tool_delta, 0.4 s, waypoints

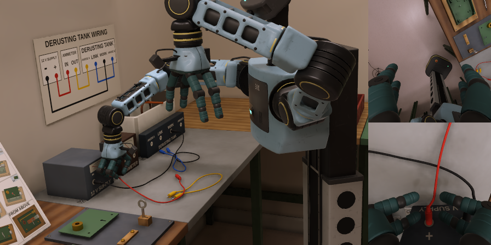R -279 623 1567, -4 100 1, -44 0 -90, 29, tips 19 -23 109, 19 23 109, -19 23 109, -19 -23 109. L 0 256 1010, 0 100 0, -55 0 83, 112, tips 19 66 131, 19 -66 131, -19 -66 131, -19 66 131. Base. Camera 664, -2 27 96, 100 7 0

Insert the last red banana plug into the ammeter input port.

R536480450500501512499t500500500i500501500m500501500r500500500 L500500500500500500500
